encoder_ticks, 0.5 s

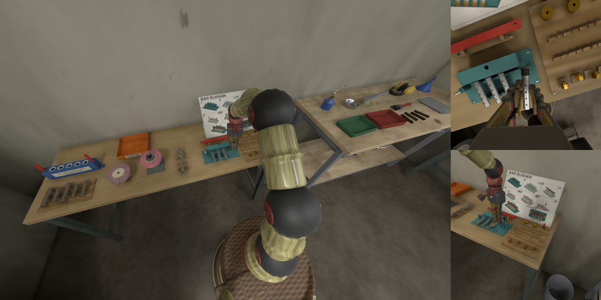R joints 12 15 35 81 0 49 10, 618 -120 89, 0 0 -100, -36 -93 0, 18. Torso joints 213. Camera 49 163 841, 58 -23 -78, -36 -93 0
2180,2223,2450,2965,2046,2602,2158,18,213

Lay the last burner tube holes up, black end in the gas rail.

2156,2240,2474,2974,2048,2552,1997,12,213
